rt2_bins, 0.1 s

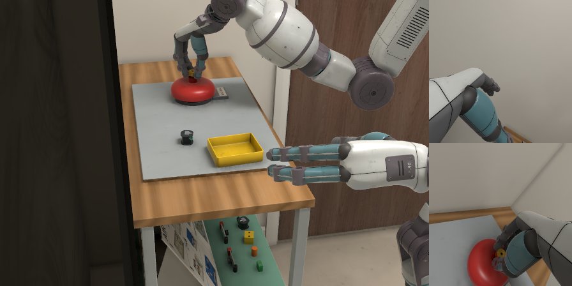R 614 -465 89, -1 0 -100, 48 -88 -1, 14, tips 23 40 153, 34 74 154, 9 74 154. L 627 241 243, 38 -86 -33, -92 -35 -16, 119, tips 21 13 152, 30 -130 154, 6 -130 154. Base. Camera 992 884 684, -27 -82 -51, -95 31 0

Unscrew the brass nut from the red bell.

0 128 128 128 127 128 170 255 128 126 129 128 129 129 128 129 129 128 128 128 128 128 128 0 128 128 128 128 128 128 128 128 128 128 128 128
